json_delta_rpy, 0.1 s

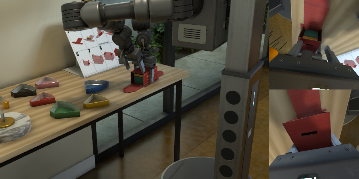R 358 25 15, 0 0 -100, -100 1 0, 75. L 375 77 83, -1 -48 -88, 100 -1 -1, 76. Base. Camera -482 1398 624, 51 -77 -38, -84 -54 -2

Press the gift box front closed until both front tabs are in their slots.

{"right": {"position": {"x": 0.9, "y": -0.2, "z": 0.7}, "rotation": {"roll": 0.0, "pitch": -0.3, "yaw": 0.4}, "grip": 0.63}}
